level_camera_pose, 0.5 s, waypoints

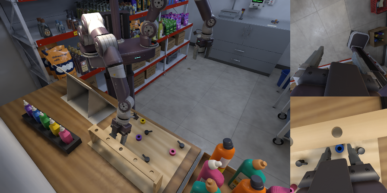R -138 702 484, -24 93 -29, -79 -1 62, 54. L 385 467 1006, 0 100 0, -93 0 -36, 94. Base. Camera 762, 0 64 77, 100 -1 0
R466676371476593471421499562054 L596617502500600500407500464094 B500500500

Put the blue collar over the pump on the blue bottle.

R466684372
